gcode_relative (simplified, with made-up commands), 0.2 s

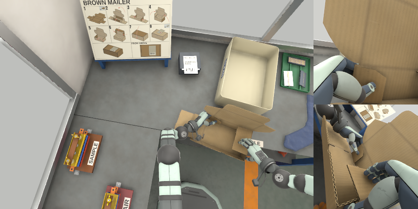R 467 -92 897, 21 18 -96, 82 50 27, 69, tips 15 -1 104, 18 80 105, 3 81 105, -10 81 102. L 604 42 862, 9 -93 -36, -94 4 -35, 2, tips 14 -34 101, 17 -50 106, 4 -47 105, -10 -46 102. Base. Camera 304 301 1827, 32 6 -94, 17 -98 0

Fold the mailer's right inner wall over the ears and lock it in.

T1 G91 G1 X4.2 Y-1.4 Z0.4 A0.7 B-1.0 C4.3 S64.0
T1 M100 (thumb) -2.6 5.2 -0.1
T1 M100 (index) 0.1 -3.5 0.3
T1 M100 (middle) -0.1 -2.1 -0.1
T1 M100 (ring) 0.0 -3.2 0.1
T2 G91 G1 X0.0 Y0.0 Z0.0 A0.0 B0.0 C0.0 S0.0
